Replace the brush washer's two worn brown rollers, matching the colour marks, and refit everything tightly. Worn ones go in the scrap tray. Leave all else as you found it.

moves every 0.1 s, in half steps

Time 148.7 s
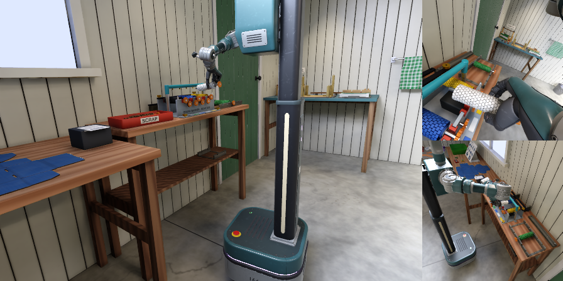C514 R497503619481594529558488580033t515524624i523572625m506571625r490543556l478541551e538436642

R435544541488500487500i498482495m499484495
R445532542
R454520533498498499500
R464514527500498500500
R479506514
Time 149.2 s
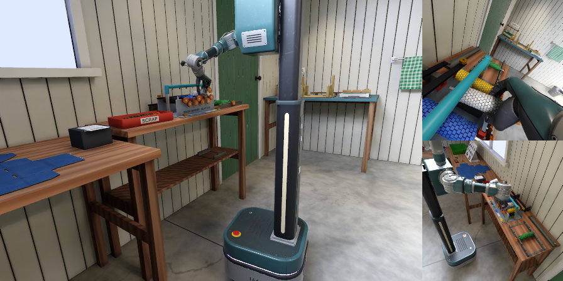C514 R481513628488597522558489581033t515524624i523572625m506571625r490543556l478541551e533438639

R493500505500500500500
hold
R502496496t504533488i499482495
hold
hold
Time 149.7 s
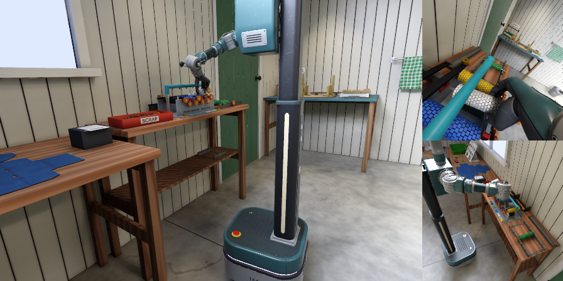C514 R480513629489597522558489581033t515524624i524572625m506571625r490543556l478541551e533438639

R501496498
Ri498483495
Rt504532488m500485494
Rm500485495
Rt504533488
Rt505534487i498482495m499484494
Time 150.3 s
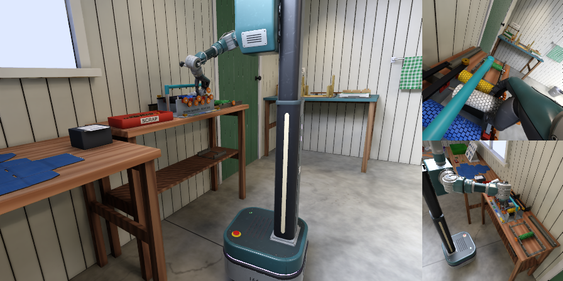C514 R480513629488597522558489581033t515524624i524572625m506571625r490543556l478541551e533438639

R498498499
R492500503501502498500e488496494
R489500504e484490492
R488498505500502500500t504535487i498481495e484484492
R491496504t504536486e491488495
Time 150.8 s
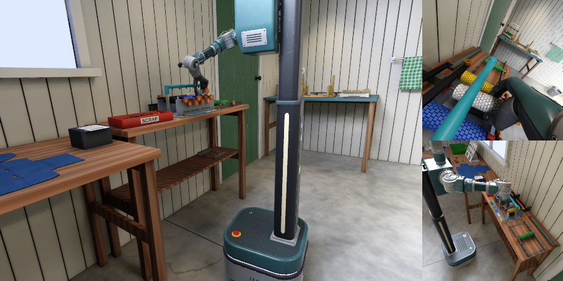C514 R478514631490597522559488580033t515524624i523572625m505571625r490543556l478541551e530436638

R493498505e495494497
R491496504
R491496504
R493496501
hold
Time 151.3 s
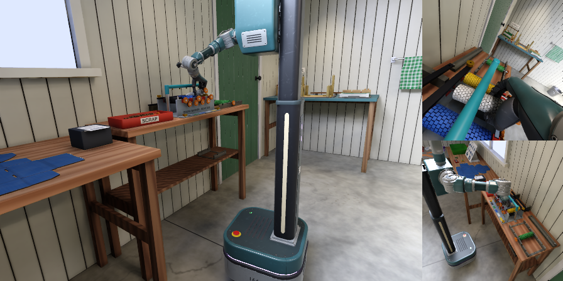C514 R476514632490597521559489580033t515524624i523572625m505571625r490543556l478541551e529435638

hold
Rt505535487
hold
R498498499502500501500
R494502504504498504500
R491508504507498508500
R495514502509500513500
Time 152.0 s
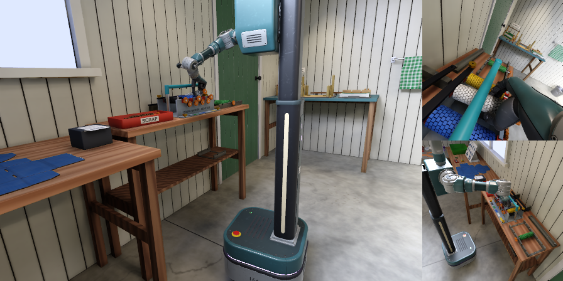C514 R474515633486596524558488580033t515524624i523572625m505571625r490543556l478541551e529436637

R501518498511500514500
R504518496510500512500
R503518495508500511500
R501518494508500511500
R502512496
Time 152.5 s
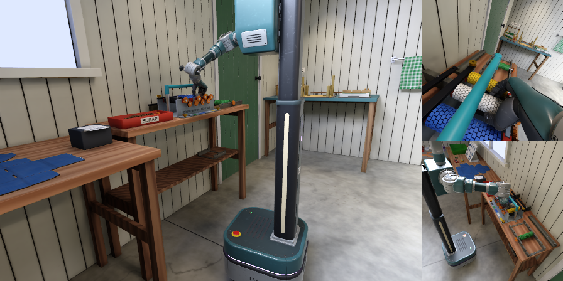C514 R474520633476592532559488580033t515524624i523572625m505571625r490543556l478541551e528440637

R502504496503500504500
hold
hold
Rt504534487
hold
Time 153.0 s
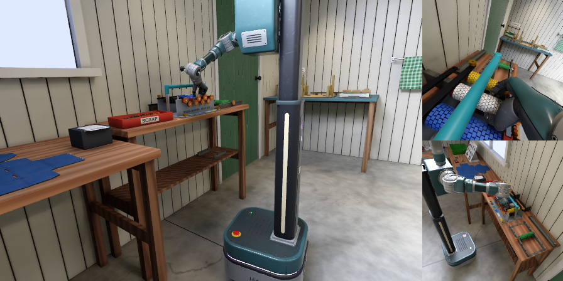C514 R474521633475591532559488580033t515524624i523572625m505571625r490543556l478541551e528440637

hold
hold
hold
hold
hold
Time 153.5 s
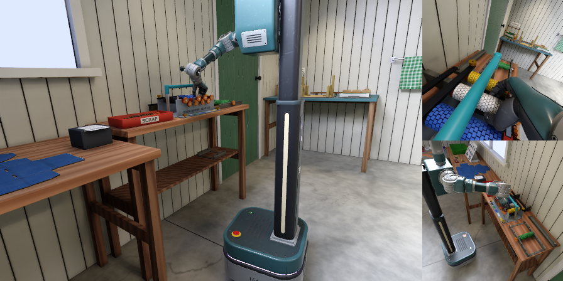C514 R474521633475591532559488580033t515524624i523572625m505571625r490543556l478541551e528440637

hold
hold
hold
hold
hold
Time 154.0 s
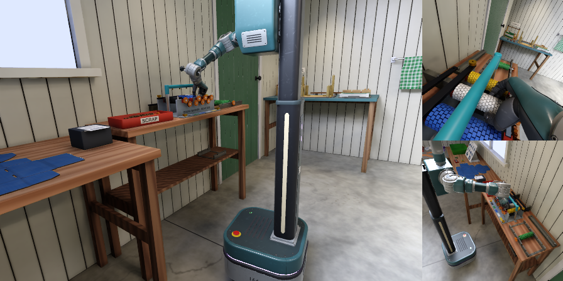C514 R474521633475591532560488579033t515524624i523572625m505571625r490543556l478541551e528440637

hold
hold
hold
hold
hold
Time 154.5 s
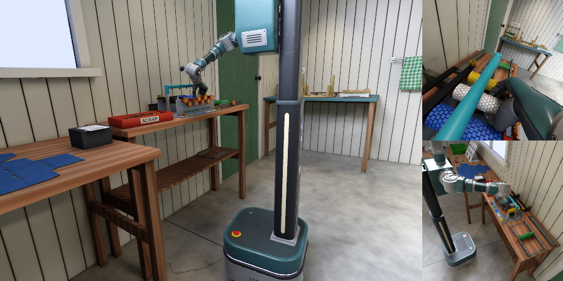C514 R474521633475591532559488580033t515524624i523572625m505571625r490543556l478541551e528440637

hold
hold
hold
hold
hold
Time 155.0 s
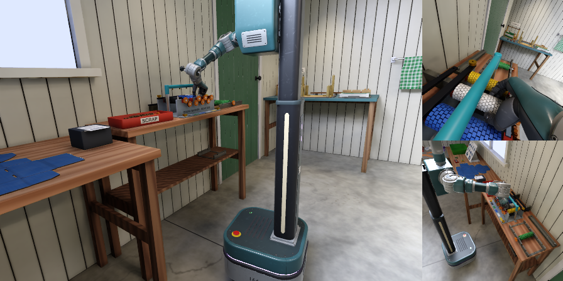C514 R474521633475591532559488580033t515524624i523572625m505571625r490543556l478541551e528440637

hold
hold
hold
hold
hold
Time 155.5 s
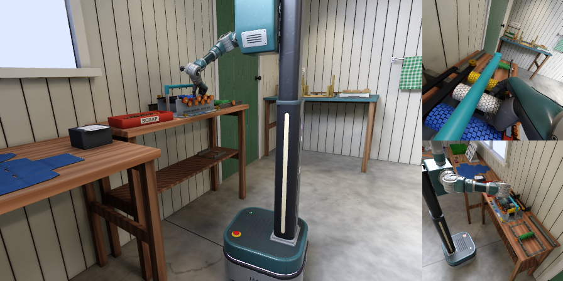C514 R474521633475591532559488580033t515524624i523572625m505571625r490543556l478541551e528440637

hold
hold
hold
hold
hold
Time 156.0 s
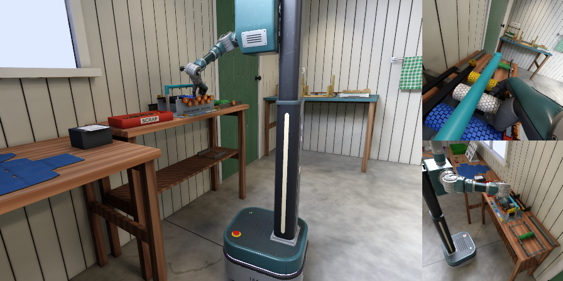C514 R474521633475591532559488580033t515524624i523572625m505571625r490543556l478541551e528440637

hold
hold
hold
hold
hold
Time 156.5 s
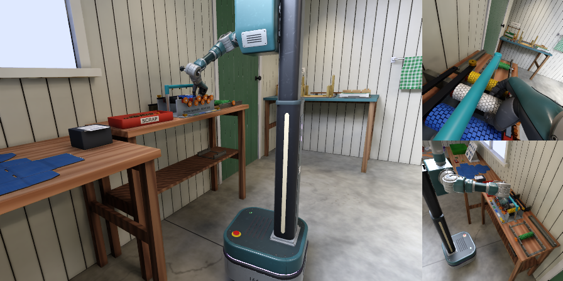C514 R474521633475591532560488579033t515524624i523572625m505571625r490543556l478541551e528440637

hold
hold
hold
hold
R501498498t502525493i499486497m500489497
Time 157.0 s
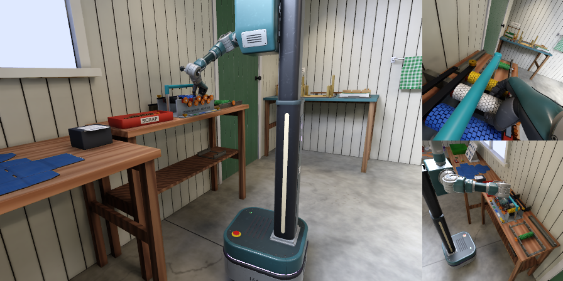C514 R474521633475591532559488580033t515524624i523572625m505571625r490543556l478541551e528440637

Rt500507498i500496499m500497499
Rt500499500i500501500m500501500
Rt500499500i500501500
R499498497t500498500i500502500m500502500
Rt500498500i500502500m500504500
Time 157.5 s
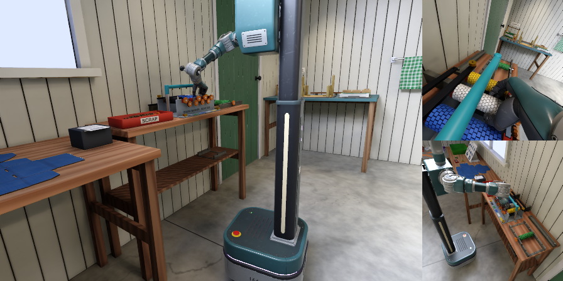C514 R474520634475591532560488579036t514522624i523575626m506572625r490543556l478541551e528440637

Rt500492500i500505500m500507500r500499502l500499501
Rt501492500i500503500m500509500r500498504l500499504
Rt501491500i501500500m501510500r500499503l500499503
Rt501490500m501511501r500499506l501499505
Ri500499500m501513501
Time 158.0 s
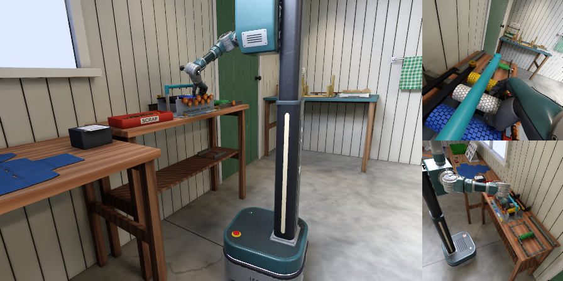C514 R474520634476591532560488579037t515522624i524577626m506572624r490541562l478540556e528440637

Rt501488499m501514501l500500503
Rt501487499m501515501r500500502l500500502
Rt501486499m500516501r500500502l500500502
Rt501484500m500517501
Rt500483500m500518501r500499501
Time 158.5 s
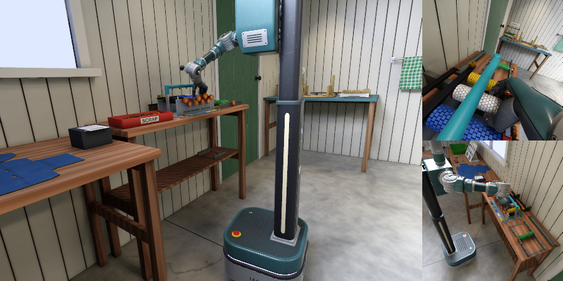C514 R474520634475591532560488579039t516522623i524577626m506575624r490541565l478540559e528440637

Rt500482501m500518502
R501506498t499482500m500516501
R501488498t499482500
R504466497m500515501
R513442488497500496500t498486500m499510501
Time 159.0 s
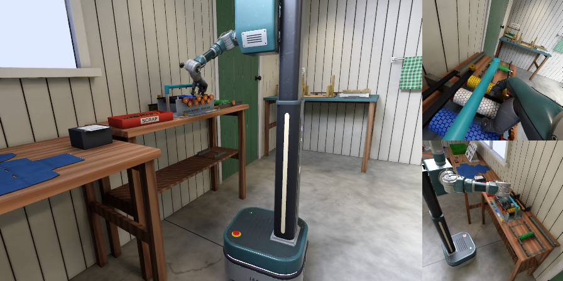C514 R475515634476592532560488579061t515508624i524577626m507590626r490540566l478540559e529438638

R525424481496500494500m499504501
R545418491493500492500t500506501m500490500e538440517
R562426511491502491500t500512501m500485500e560432524
R571454545492502494500t501512500m500488499e586452530
R573486573495502497500m500494499e605482533
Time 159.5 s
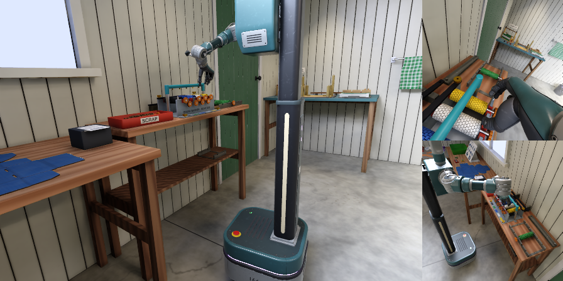C514 R488499638481595526559490580048t515515625i524577626m506578626r491540566l478540559e542424643

R574504589496500503500e623508531
R573506591496500503500
R572504588
R570502587499500502500
R570506587498500504500
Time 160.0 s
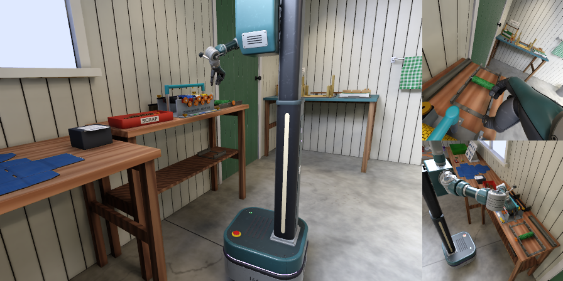C514 R507501661480595522560494580046t515516624i524577626m506577625r491540566l478540559e573427648

R573504591498500504500
R573504591496500503500
R571506590496500503500
R568516588
R560532584499500502500
